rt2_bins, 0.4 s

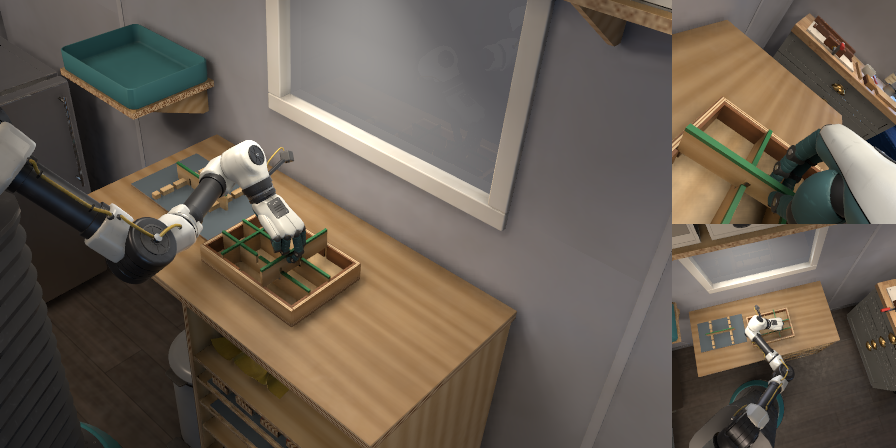R 307 -626 937, -2 -5 -100, -49 -87 6, 1, tips 16 38 124, 24 54 125, 7 54 125, -10 42 56, -22 41 51. Base. Camera -854 -978 1974, 77 17 -62, 24 -97 3

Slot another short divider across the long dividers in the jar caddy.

0 128 128 126 129 127 128 255 128 128 128 128 128 128 128 128 128 128 128 128 128 128 128 128 128 128
